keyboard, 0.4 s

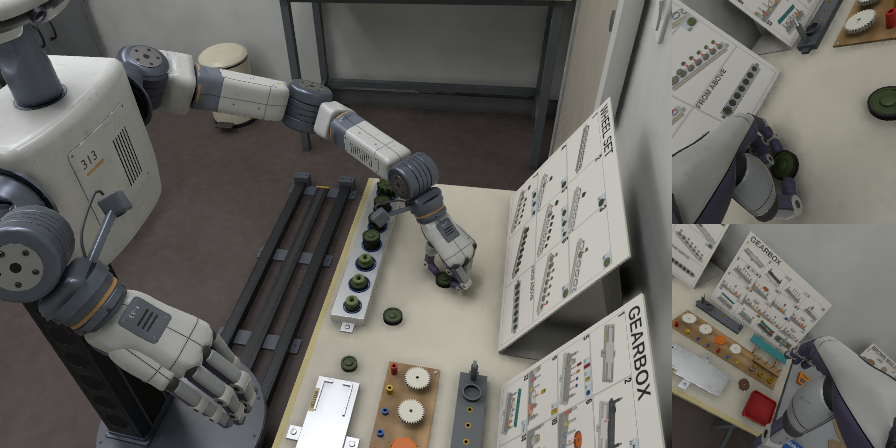R -200 537 358, 0 100 0, 96 0 -26, 96, tips 15 -12 123, 21 106 124, 4 106 125, -13 107 122, -28 104 102. L 134 874 781, 0 100 0, -63 0 77, 20, tips 17 -21 106, 17 -69 107, 7 -44 74, -10 -40 65, -22 -39 59. Base. Camera 872, -6 67 74, 100 9 0

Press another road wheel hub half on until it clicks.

L> r3 x17 thumb 1 -7 -1 index 1 6 -1 middle 0 0 -4 ring 0 0 -4 little 1 -1 -3
